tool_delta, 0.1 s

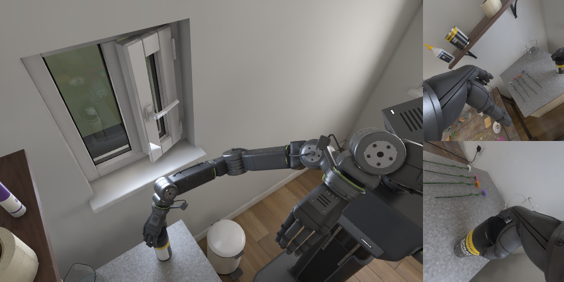R -179 947 419, 0 100 0, -43 0 -90, 58, tips 12 5 104, 18 76 105, 3 76 105, -11 69 102, -23 71 92. L 179 477 233, 0 100 0, 82 0 57, 81, tips 13 10 103, 18 -89 104, 3 -90 105, -11 -90 102, -24 -88 86. Camera 1120, 1 72 70, 100 -2 0

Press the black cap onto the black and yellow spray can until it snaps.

R500500494500500500485t503533494i499482499m501490499r501496499l500500500 L501499500
